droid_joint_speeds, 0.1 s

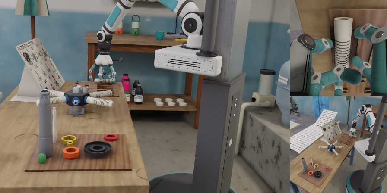R joints 8 52 91 0 37 -80, 631 -83 22, 0 0 -100, 32 95 0, 73, tips 0 -31 146, 53 -17 147, 21 28 146, -40 55 146, 20 7 93. Torso joints 667. Base. Camera -483 1528 482, 44 -85 -27, -88 -47 6

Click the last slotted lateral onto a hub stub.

[0.00, 0.00, 0.00, 0.00, 0.00, 0.00, 0.56, 0.000, 0.066, 0.002, -0.069, 0.020, 0.000, -0.031, -0.036, 0.002, 0.037, -0.046, -0.002, 0.000, 0.000, 0.000, 0.000, 0.000, 0.000, 0.00]
